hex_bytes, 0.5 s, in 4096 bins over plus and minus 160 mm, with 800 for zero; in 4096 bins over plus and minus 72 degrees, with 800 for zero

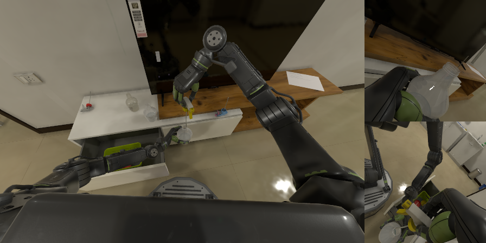R 17 363 345, 0 100 -1, -86 0 -50, 14, tips 16 31 124, 21 61 125, 3 59 125, -12 56 122, -28 58 109. L 21 648 346, 94 34 9, 10 -1 -99, 69, tips 15 -4 124, 20 -88 125, 4 -88 125, -13 -87 122, -28 -89 109. Base. Camera 1139, 0 82 57, 100 0 0

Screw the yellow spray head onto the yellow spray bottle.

79F82587C8167CF733FFF8008008008008008008008008008008008008008008008008008008008008006FF80080080080080080080080080080980F801800800800800800800
